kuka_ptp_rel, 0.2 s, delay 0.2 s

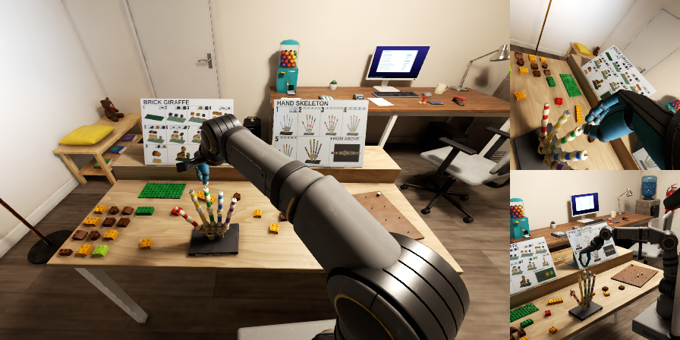R joints -78 1 -46 90 -1 49 11, 446 262 1062, 0 11 -99, 92 39 5, 4, tips 11 30 105, 20 46 105, 5 49 106. Torso joints 431. Base. Camera 25 153 1415, 78 -6 -62, -7 -100 0

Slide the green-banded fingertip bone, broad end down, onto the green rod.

PTP_REL {A1 -0.51, A2 -0.80, A3 0.52, A4 1.80, A5 -2.21, A6 -2.01, A7 1.52}
GRIP(0.0)
